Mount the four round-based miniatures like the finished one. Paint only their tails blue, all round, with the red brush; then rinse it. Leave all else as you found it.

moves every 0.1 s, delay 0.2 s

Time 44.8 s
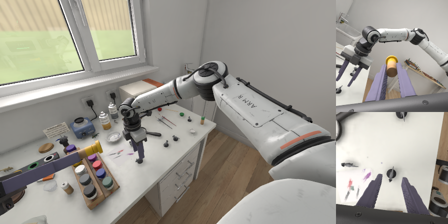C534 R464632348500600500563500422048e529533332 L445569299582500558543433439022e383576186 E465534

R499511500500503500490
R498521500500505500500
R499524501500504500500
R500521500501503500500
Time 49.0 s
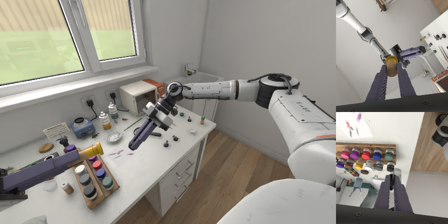C534 R465597330437564456558501418010e576541332 L445569299582500558478593531022e376550189 E465534

R504441468475500535500 L501499500490500493500
R497446468478500533500
R486463471485500522500
R479481476492500511500
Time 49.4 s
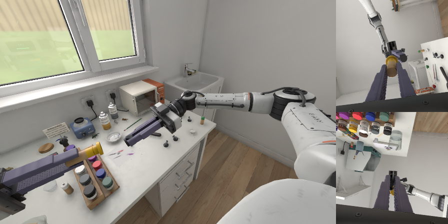C534 R466577318420519444557500418010e587549327 L445569299582500557495600507022e375547190 E465534

R485493486
R495499496499500501500
R500500499
hold
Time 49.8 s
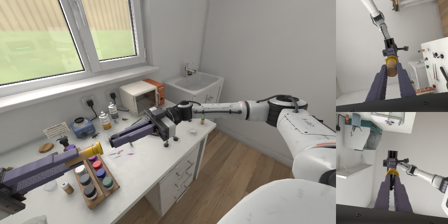C534 R460569310418500443557500418010e586555327 L445569299582500557495600507022e376547190 E465534

R499500499
R493500494e494498503
R487500489
R487500489
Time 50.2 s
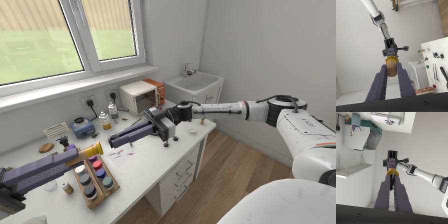C534 R460569310418500443557500418010e586555327 L445569299582500557495600507022e376547190 E465534

R490500492
R492500494
R492499493
R493499493
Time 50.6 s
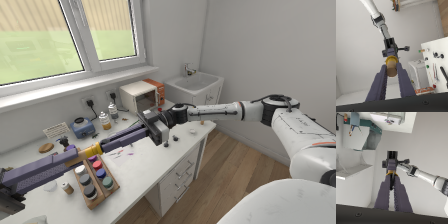C534 R455569306418501443557500418010e583556328 L444569299582500558495600507022e376547190 E465534

L505500501
hold
hold
R503499499
R508499503
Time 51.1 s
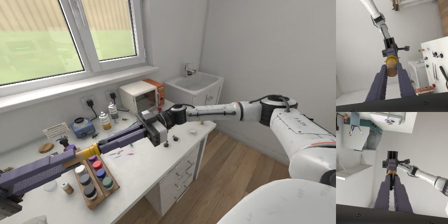C534 R454570306418501443557500418010e582556329 L443569299582500558495600507022e376547189 E465534

R507499504
hold
hold
hold
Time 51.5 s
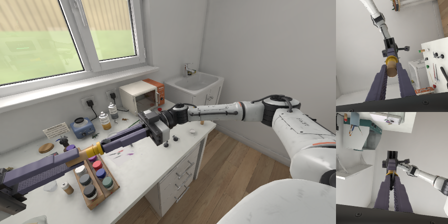C534 R456569306418500443557500418010e583556328 L445569299582500558495600507022e376548190 E465534

B502500505
B504500513
B505500523
B507500532
